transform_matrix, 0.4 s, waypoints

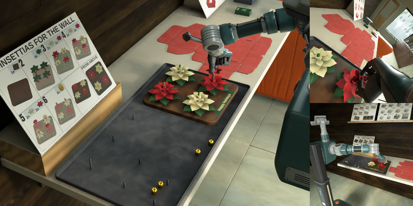R 471 -501 97, -1 0 -100, -1 -100 0, 5, tips 18 32 107, 18 59 108, 7 45 63, -10 43 56, -22 42 51. Base. Camera 32 806 955, 38 -71 -60, -88 -47 -1
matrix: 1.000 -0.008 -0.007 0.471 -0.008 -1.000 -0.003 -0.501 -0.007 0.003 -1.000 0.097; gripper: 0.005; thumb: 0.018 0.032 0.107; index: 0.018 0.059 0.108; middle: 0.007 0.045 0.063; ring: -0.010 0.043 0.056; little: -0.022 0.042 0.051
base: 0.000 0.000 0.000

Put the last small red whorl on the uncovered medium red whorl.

matrix: 1.000 -0.007 -0.007 0.472 -0.007 -1.000 -0.003 -0.501 -0.007 0.003 -1.000 0.090; gripper: 0.000; thumb: 0.018 0.036 0.103; index: 0.019 0.053 0.104; ring: -0.011 0.042 0.056
